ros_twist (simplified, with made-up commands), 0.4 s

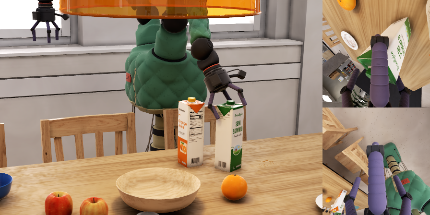R 573 6 1094, 0 0 -100, 0 -100 0, 102. L 108 890 938, -25 51 -82, 36 -74 -57, 101. Camera 961 2426 1372, -35 -91 -23, -93 36 1

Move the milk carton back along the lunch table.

right_twist: {linear: {x: 0.000, y: -0.001, z: 0.000}, angular: {x: 0.00, y: 0.00, z: 0.00}}
right_gripper: {position: 0.102}
left_twist: {linear: {x: -0.001, y: 0.001, z: -0.004}, angular: {x: 0.00, y: 0.00, z: 0.00}}
left_gripper: {position: 0.074}
